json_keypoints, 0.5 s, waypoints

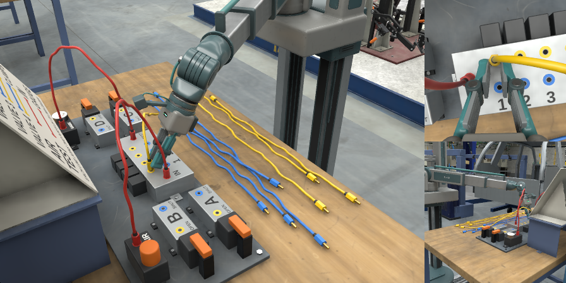R 768 409 82, 50 -6 -86, -13 -99 -1, 13. Camera 1053 1131 633, -43 -71 -55, -85 53 -3
{"arm": {"points": [707.1, 415.9, 185.0, 769.7, 425.3, 81.7, 765.4, 392.3, 81.4]}}

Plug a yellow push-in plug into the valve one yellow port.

{"arm": {"points": [708.8, 416.9, 181.0, 769.5, 419.3, 77.0, 766.9, 399.5, 77.0]}}
